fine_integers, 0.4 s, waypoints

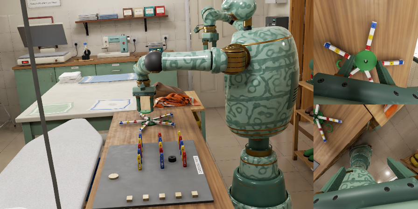R 299 -159 328, 0 0 -100, 0 -100 0, 110. L 534 159 97, -1 2 -100, 97 24 -1, 56. Base. Camera -384 1638 598, 48 -84 -27, -87 -48 -7
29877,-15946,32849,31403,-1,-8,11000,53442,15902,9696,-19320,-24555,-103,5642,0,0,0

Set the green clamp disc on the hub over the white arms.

29864,-15922,32847,31413,0,-8,11000,55079,10706,6877,-19386,-24616,-128,4671,-4,-2,-2
